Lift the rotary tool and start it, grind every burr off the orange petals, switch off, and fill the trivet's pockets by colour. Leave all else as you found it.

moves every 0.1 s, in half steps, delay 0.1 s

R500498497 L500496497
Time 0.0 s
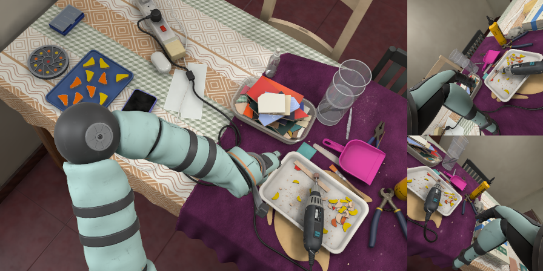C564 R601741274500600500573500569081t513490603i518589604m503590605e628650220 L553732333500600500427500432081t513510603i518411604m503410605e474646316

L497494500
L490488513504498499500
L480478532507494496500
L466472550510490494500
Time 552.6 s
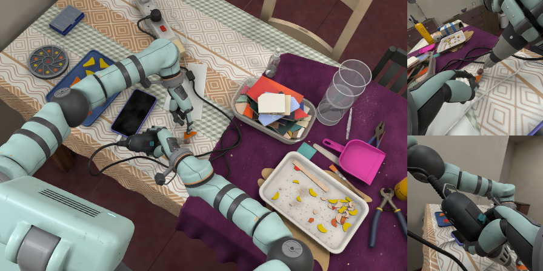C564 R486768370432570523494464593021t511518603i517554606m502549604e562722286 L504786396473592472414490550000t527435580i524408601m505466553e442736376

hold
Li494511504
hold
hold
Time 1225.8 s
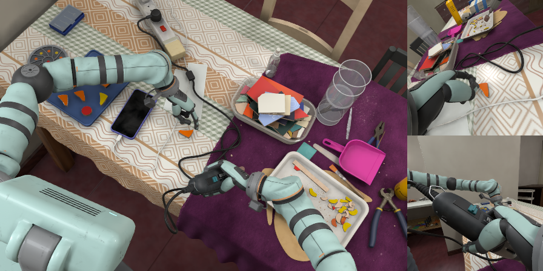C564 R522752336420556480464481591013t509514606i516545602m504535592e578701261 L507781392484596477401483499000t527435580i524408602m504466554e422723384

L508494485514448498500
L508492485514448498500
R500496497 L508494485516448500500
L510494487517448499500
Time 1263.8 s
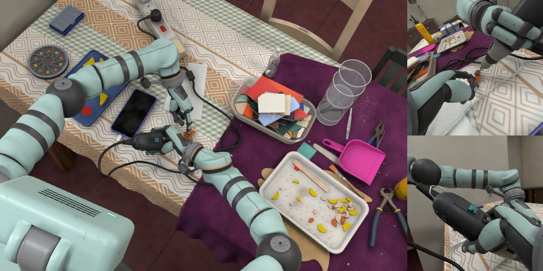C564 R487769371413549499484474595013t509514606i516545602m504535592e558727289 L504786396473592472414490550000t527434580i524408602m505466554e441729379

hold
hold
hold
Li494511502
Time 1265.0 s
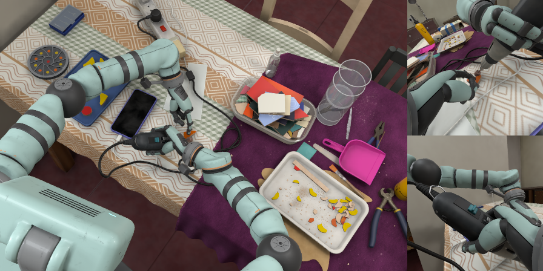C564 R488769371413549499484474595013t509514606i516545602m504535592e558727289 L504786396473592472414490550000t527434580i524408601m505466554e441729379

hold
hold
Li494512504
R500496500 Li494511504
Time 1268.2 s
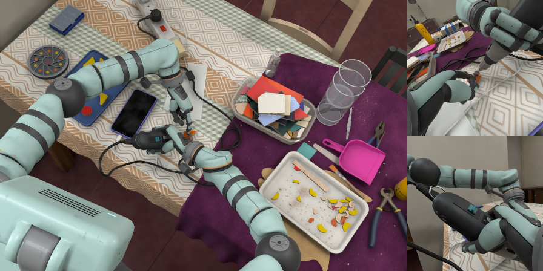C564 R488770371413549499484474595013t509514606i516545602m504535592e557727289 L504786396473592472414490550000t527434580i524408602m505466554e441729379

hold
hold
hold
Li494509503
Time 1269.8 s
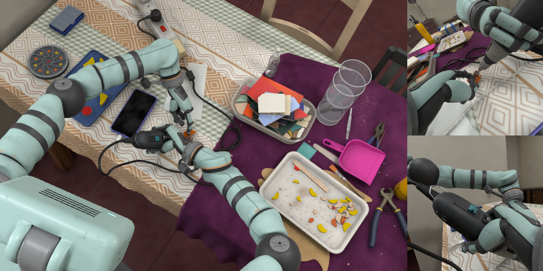C564 R488769372413550500485474595013t509514606i516545602m504535592e557727289 L504786396473592472414490550000t527434580i524408601m505466554e441729379

hold
hold
R500496500500500500500 Li494510504
hold
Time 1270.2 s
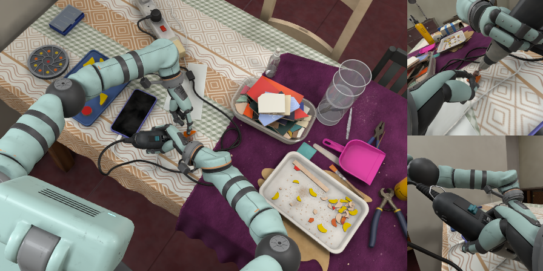C564 R488770372413550500485474595013t509514606i516545602m504535592e557727289 L504786396473592472414490550000t527434580i524407601m505466554e441729379

Li494512504
Li494511503
hold
Li494511503
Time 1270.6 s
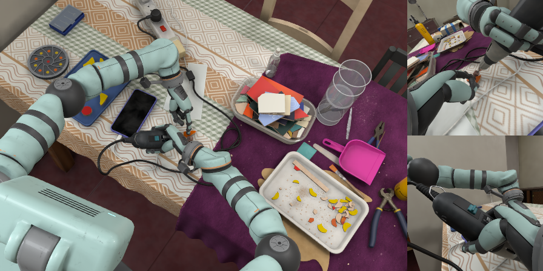C564 R488769372413549501486474595013t509514606i516545602m504535592e557727289 L504786396473592472414490550000t527434580i524408602m505466554e441729379

hold
R501496502
hold
R500496500500500500500
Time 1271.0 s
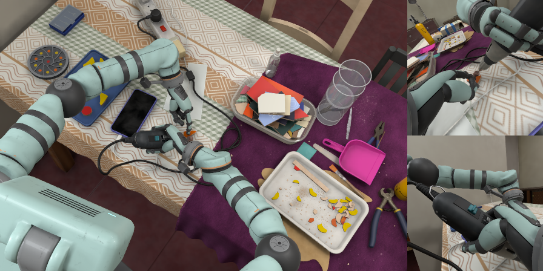C564 R488769372413549501486474595013t509514606i516545602m504535592e557727289 L504786396473592472414490550000t527434580i524408602m505466554e441729379

hold
hold
hold
hold
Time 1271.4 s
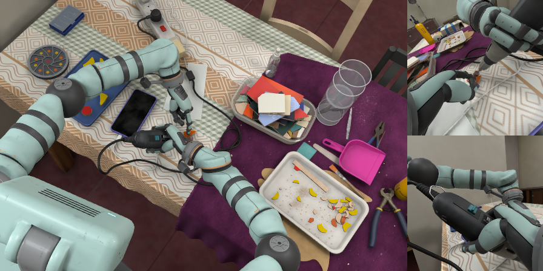C564 R488769372413549501486474596013t509514606i516545602m504535592e557728289 L504786396473592472414490550000t527434580i524408602m505466554e441729379

hold
R501498502
hold
hold
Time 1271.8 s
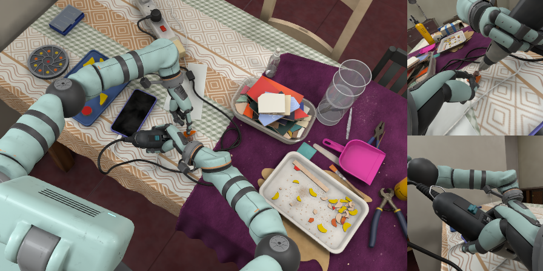C564 R488770372413549501486474596013t509514606i516545602m504535592e557728289 L504786396473592472414490550000t527434580i524408602m505466554e441729379

R500496500500500500500
hold
hold
hold
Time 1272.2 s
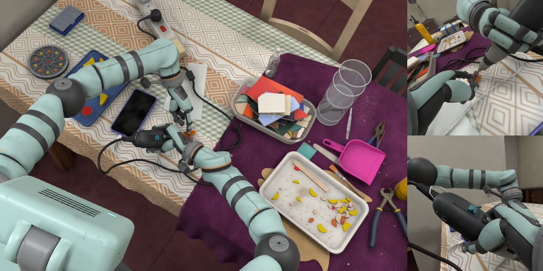C564 R488770373413549501487474596013t509514606i516545602m504535592e557728289 L504786396473592472414490550000t527434580i524408602m505466554e441729379

hold
hold
hold
hold
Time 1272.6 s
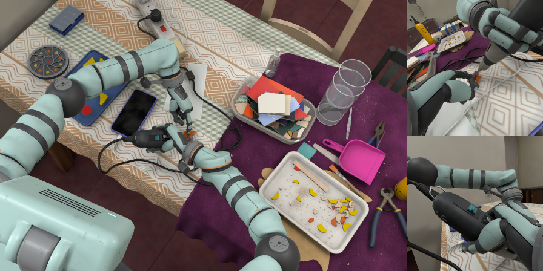C564 R488770373413549501487474596013t509514606i516545602m504535592e557728289 L504786396473592472414490550000t527434580i524408602m505466554e441729379

hold
R500496500
hold
R500496500502500499500
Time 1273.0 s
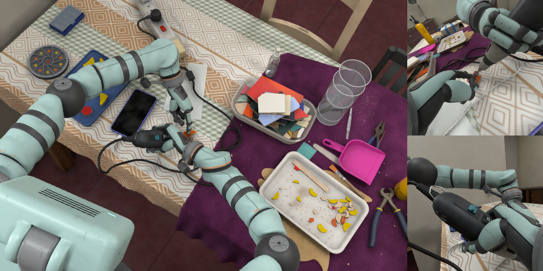C564 R488770373413549501487474596013t509514606i516545602m504535592e557728289 L504786396473592472414490550000t527434580i524408602m505466554e441729379

hold
R500496500500500500500
hold
hold
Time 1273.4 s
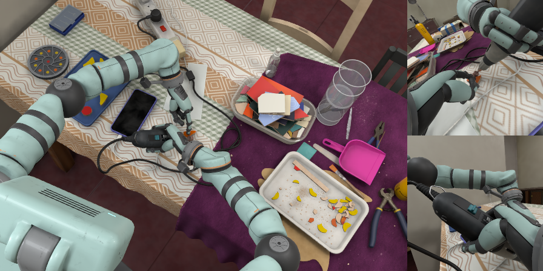C564 R488770373413549502487474596013t509514606i516545602m504535592e557728289 L504786396473592472414490550000t527434580i524408602m505466554e441729379

hold
R501496502500500500500
hold
hold
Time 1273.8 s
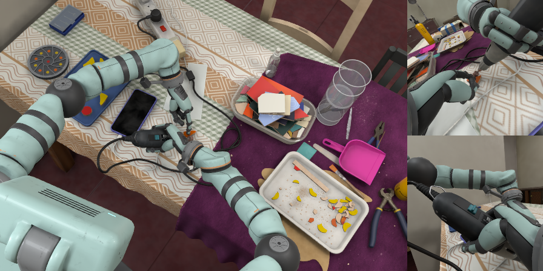C564 R488770373413549502488474596013t509514606i516545602m504535592e557728289 L504786396473592472414490550000t527434580i524408602m505466554e441729379

hold
R500496500499500498500
Li494510502
R500496500502500499500
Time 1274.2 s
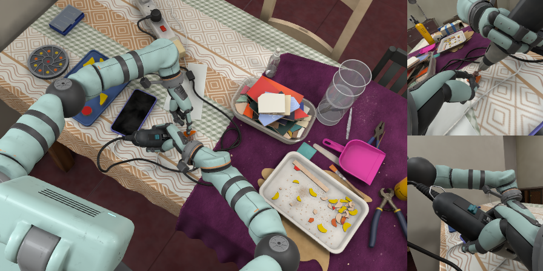C564 R488770373413550502488474596013t509514606i516545602m504535592e557727289 L504786396473592472414490550000t527434580i524408602m505466554e441729379

hold
R502496499500500500500 Li494511503
Li494510503
hold
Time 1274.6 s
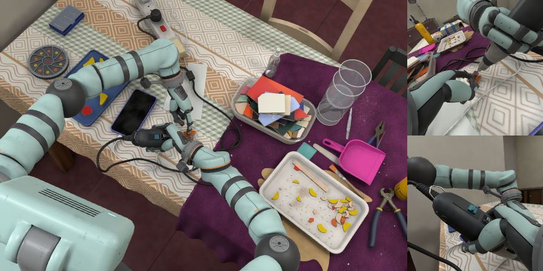C564 R488769373413550503488474596013t509514606i516545602m504535592e557728289 L504786396473592472414490550000t527434580i524408601m505466554e441729379

R501496502
hold
Li494511504
hold
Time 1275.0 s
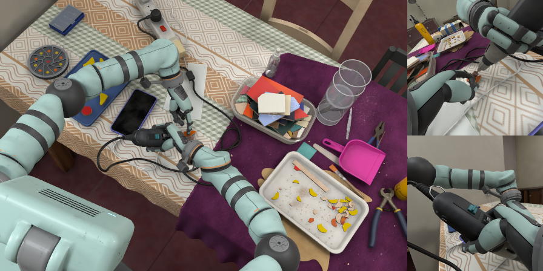C564 R488769373413550503488474596013t509514606i516545602m504535592e557728289 L504786396473592472414490550000t527434580i524408601m505466554e441729379

R500498500 Li494512504
hold
R500496500500500500500 Li494511503
hold
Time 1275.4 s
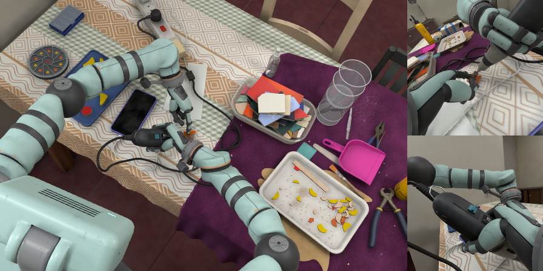C564 R488770373413550503488474596013t509514606i516545602m504535592e557728289 L504786396473592472414490550000t527434580i524408602m505466554e441729379

hold
hold
hold
hold
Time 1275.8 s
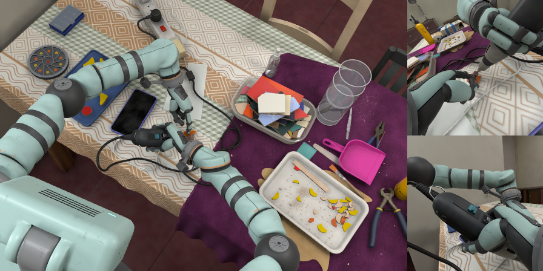C564 R488770373413549503489474596013t509514606i516545602m504535592e557728289 L504786396473592472414490550000t527434580i524408602m505466554e441729379

R501496502
hold
hold
hold
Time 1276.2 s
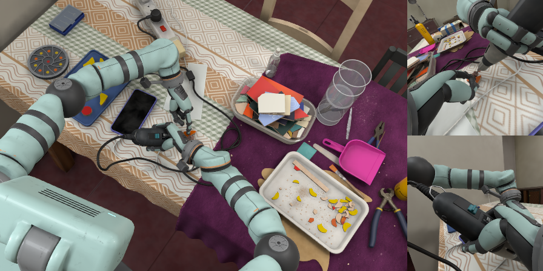C564 R488770374413549503489474596013t509514606i516545602m504535592e557728289 L504786396474592472414490550000t527434580i524408602m505466554e441729379

hold
R500496500500500500500
hold
R500498500502500499500
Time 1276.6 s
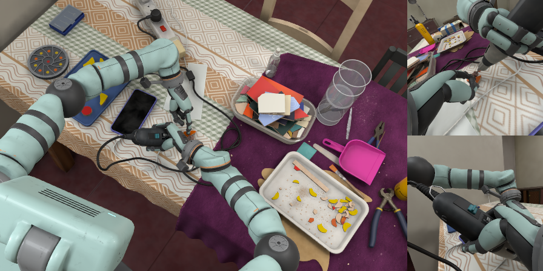C564 R488770374413549503489474596013t509514606i516545602m504535592e557728289 L504786396474592472414490550000t527434580i524408602m505466554e441729379

hold
R500496500500500500500
hold
Li494510502
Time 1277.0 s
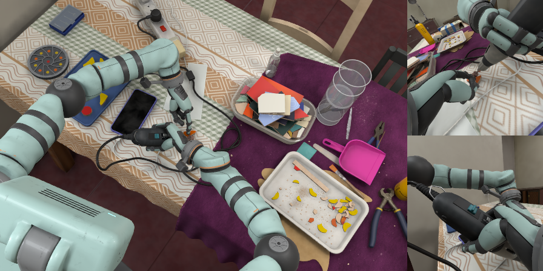C564 R488770374413550504490474596013t509514606i516545602m504535592e557728289 L504786396474592472414490550000t527434580i524408602m505466554e441729379

hold
hold
R501496502
hold
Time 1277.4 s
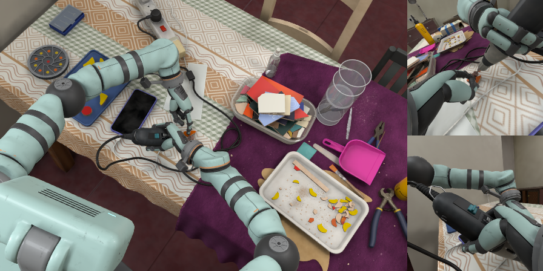C564 R488770374413549504490474596013t509514606i516545602m504535592e557728289 L504786396473592472414490550000t527434580i524408601m505466554e441729379

R500496500500500500500
hold
Li494511503
hold
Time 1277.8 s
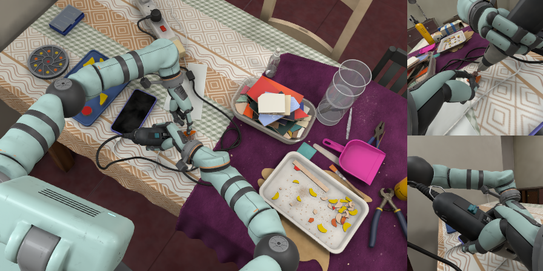C564 R488770374413549505490474596013t509514606i516545602m504535592e557728289 L504786396473592472414490550000t527434580i524408601m505466554e441729379

Li494511504
hold
Li494512504
Li494511503
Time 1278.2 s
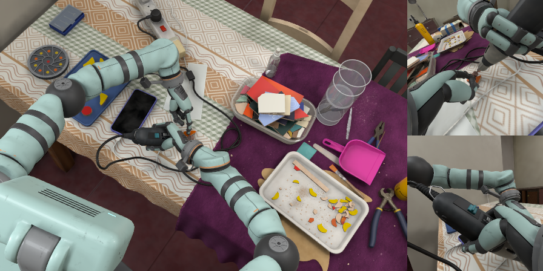C564 R488770374413549505490474596013t509514606i516545602m504535592e557728289 L504786396473592472414490550000t527434580i524408602m505466554e441729379

hold
hold
hold
R500496500502500499500
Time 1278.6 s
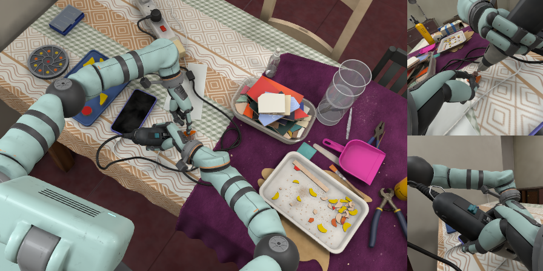C564 R488770374413549505490474596013t509514606i516545602m504535592e557728289 L504786396474592472414490550000t527434580i524408602m505466554e441729379

R500496503
R501496502500500500500
R500496500
R500496500500500500500
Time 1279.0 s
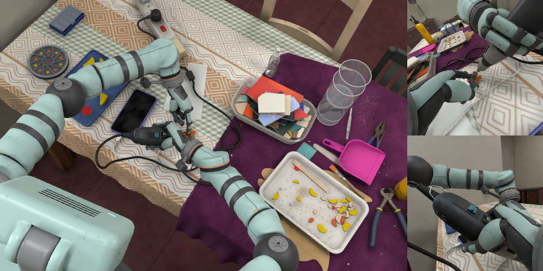C564 R488770375413550505491474596013t509514606i516545602m504535592e557728289 L504786396474592472414491550000t527434580i524408602m505466554e441729379

hold
hold
hold
R500496500500500500500
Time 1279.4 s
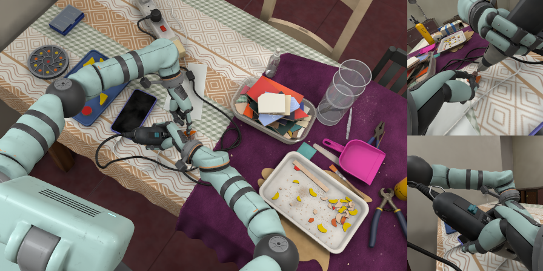C564 R488770375413549506491474596013t509514606i516545602m504535592e557728289 L504786396474592472414491550000t527434580i524408602m505466554e441729379

Li495510503
hold
R501498502
Li494510502
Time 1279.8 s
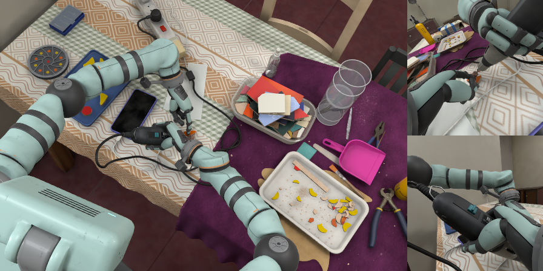C564 R488770375413549506492474596013t509514606i516545602m504535592e557729289 L504786396474592472414490550000t527434580i524408602m505466554e441729379

R500496500500500500500
hold
R500496500502500499500
Li494510503
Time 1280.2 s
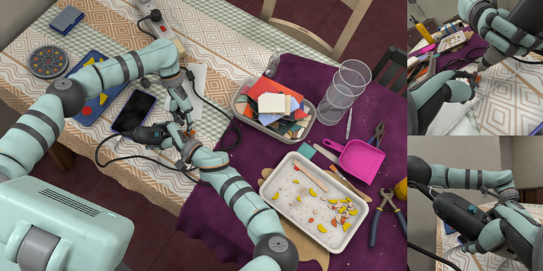C564 R488770375413549506492474596013t509514606i516545602m504535592e557729289 L504786396473592472414490550000t527434580i524408601m505466554e441729379

R500496500500500500500
hold
R500496500
Li494511504
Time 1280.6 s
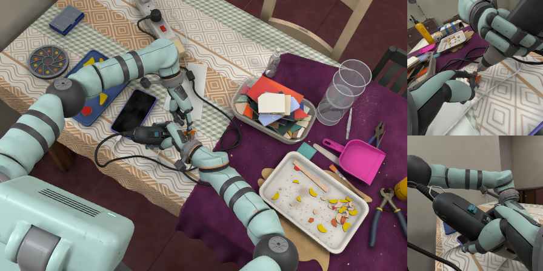C564 R488770375413549507493474596013t509514606i516545602m504535592e557729289 L504786396473592472414490550000t527434580i524408601m505466554e441729379

R501496502500500500500 Li494512504
Li494511504
hold
R500496500
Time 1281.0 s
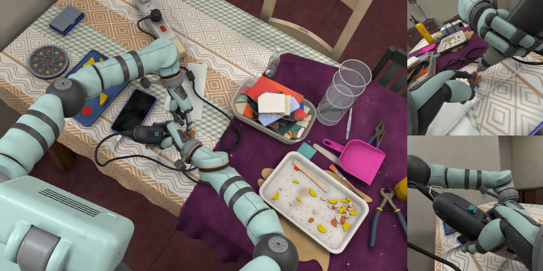C564 R488770375413549507493474596013t509514606i516545602m504535592e557729289 L504786396473592472414490550000t527434580i524408602m505466554e441729379

R500496500502500499500 Li494510503
hold
R500496500500500500500 Li494509502
hold
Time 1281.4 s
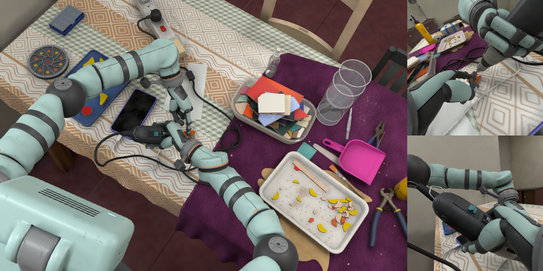C564 R488770376414550508494473596013t509514606i516545602m504535592e557729289 L504786396474592472414490550000t527434580i524408603m505466554e441729379

R500498500
R500498500500500500500 Li493510503
hold
hold
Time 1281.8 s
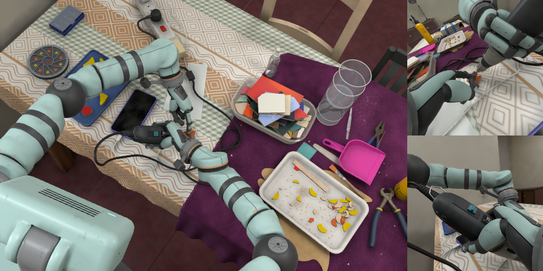C564 R488770376413549508494474596013t509514606i516545602m504535592e557729289 L504786396473592472414490550000t527434580i524408602m505466554e441729379

hold
R501496502
R501496502500500500500
Li494510502
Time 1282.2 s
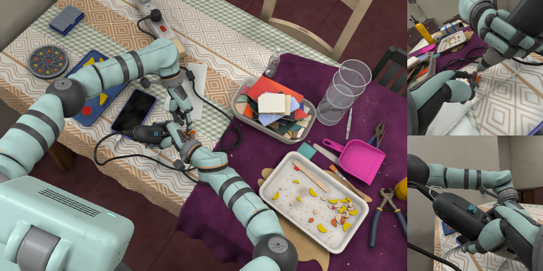C564 R488770376413549508494474596013t509514606i516545602m504535592e556729289 L504786396473592472414490550000t527434580i524408602m505466554e441729379

hold
hold
R500496500 Li493511503
Li493510503
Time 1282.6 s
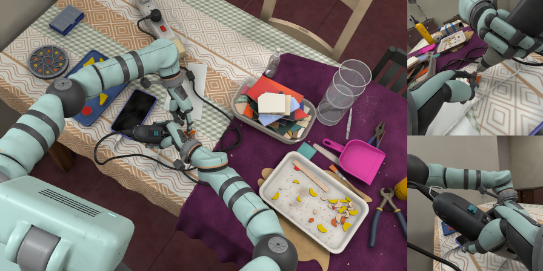C564 R488770376413549509495474596013t509514606i516545602m504535592e557729289 L504786396473592472414490550000t527434580i524408601m505466554e441729379

R500496500500500500500
hold
Li494511503
hold
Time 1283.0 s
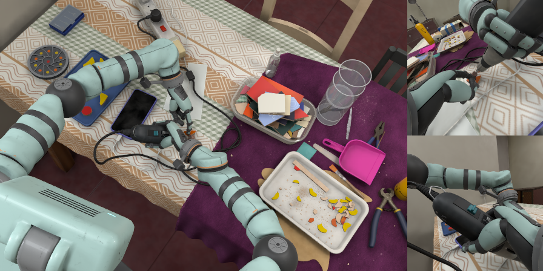C564 R488770376413549509495474596013t509514606i516545602m504535592e556730289 L504786396473592472414490550000t527434580i524408602m505466554e441729379

Li494512504
hold
hold
Li494511503
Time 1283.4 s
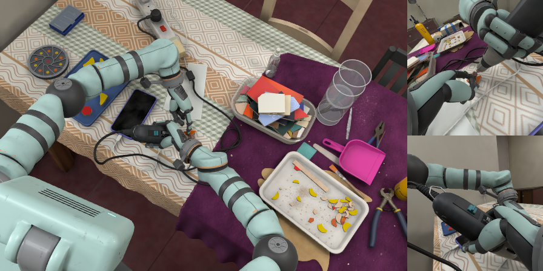C564 R488770376413549509495474596013t509514606i516545602m504535592e557730289 L504786396473592472414490550000t527434580i524408602m505466554e441729379

hold
hold
hold
Li494510503
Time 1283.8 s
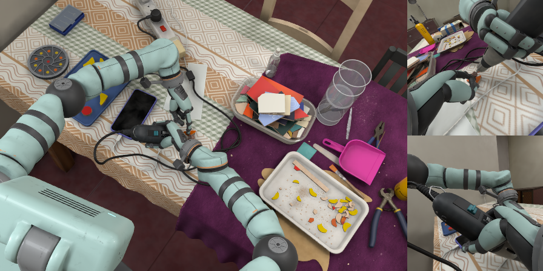C564 R488770376413549509495474596013t509514606i516545602m504535592e557730289 L504786396474592472414491550000t527434580i524408602m505466554e441729379

hold
R501496502
hold
R500496500502500499500
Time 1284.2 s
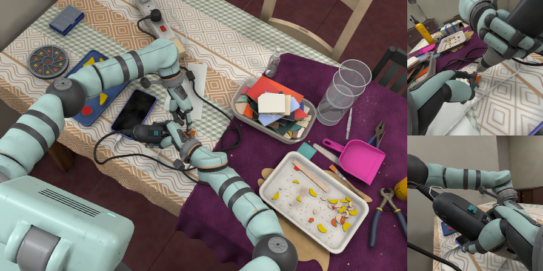C564 R488770376413549509495474596013t509514606i516545602m504535592e556730289 L504786396473592472414490550000t527434580i524408602m505466554e441729379

hold
hold
hold
hold
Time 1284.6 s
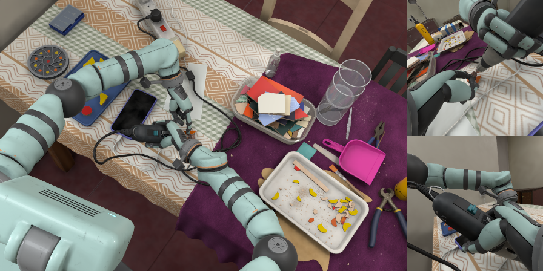C564 R488770376414550510496474596013t509514606i516545602m504535592e556730289 L504786396473592472414490550000t527434580i524408602m505466554e441729379

R501496502500500500500 Li494510502
hold
hold
R500498500
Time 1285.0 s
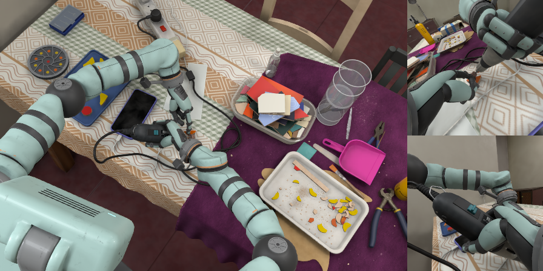C564 R488770377414549510496474596013t509514606i516545602m504535592e556730289 L504786396473592472414490550000t527434580i524408602m505466554e441729379

Li494511503
R500496500500500500500 Li494510503
hold
hold
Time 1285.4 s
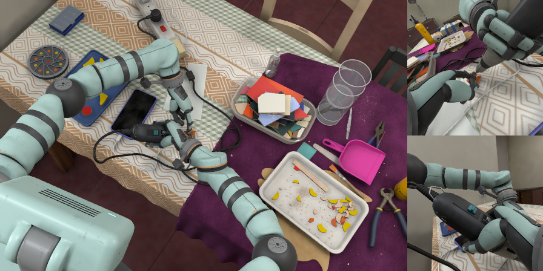C564 R488770377414549510496474596013t509514606i516545602m504535592e556730289 L504786396473592472414490550000t527434580i524408602m505466554e441729379

Li494511503
hold
Li494512504
R501496502500500500500
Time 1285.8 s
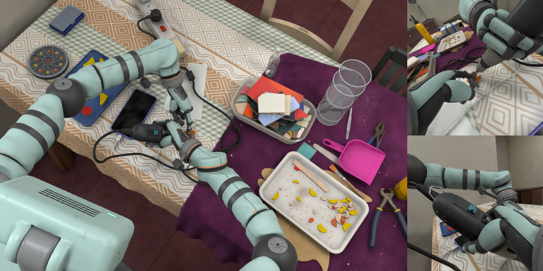C564 R488770377414549510497474596013t509514606i516545602m504535592e556730289 L504786396473592472414490550000t527434580i524408602m505466554e441729379

hold
Li494511503
R500498500
Li494510503
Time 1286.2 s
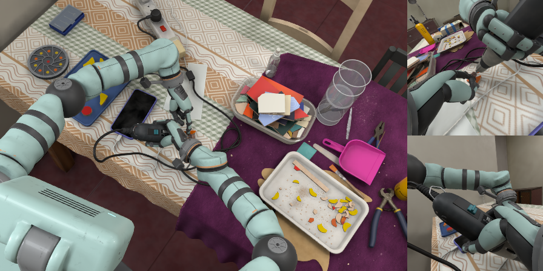C564 R488770377414549511497474596013t509514606i516545602m504535592e556730289 L504786396474592472414490550000t527434580i524408602m505466554e441729379

hold
R500496500500500500500
hold
hold
